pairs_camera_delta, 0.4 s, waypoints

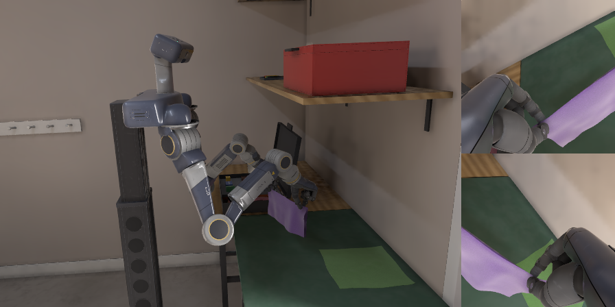R 261 190 1298, 6 95 32, 86 -21 47, 0, tips 16 39 123, 17 54 124, 7 45 63, -10 43 56, -22 41 51. L 167 146 1482, 10 97 21, -94 16 -28, 0, tips 16 -40 123, 17 -55 124, 7 -45 63, -10 -43 56, -22 -42 51. Base. Camera 721, -4 -97 -25

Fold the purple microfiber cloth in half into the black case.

R: position x=+0 y=+0 z=+0 thumb thumb_x=+0 thumb_y=+6 thumb_z=-2 index index_x=+1 index_y=-6 index_z=-2 middle middle_x=+0 middle_y=-1 middle_z=+1 ring ring_x=+0 ring_y=+0 ring_z=+0 little little_x=+1 little_y=+0 little_z=+0 | L: position x=+0 y=+0 z=+0 thumb thumb_x=+1 thumb_y=-6 thumb_z=-2 index index_x=+0 index_y=+5 index_z=-1 middle middle_x=+0 middle_y=+0 middle_z=+0 ring ring_x=-1 ring_y=+0 ring_z=+0 little little_x=+0 little_y=+0 little_z=+0 | base forward=+0 left=+0 turn_left=+6.8
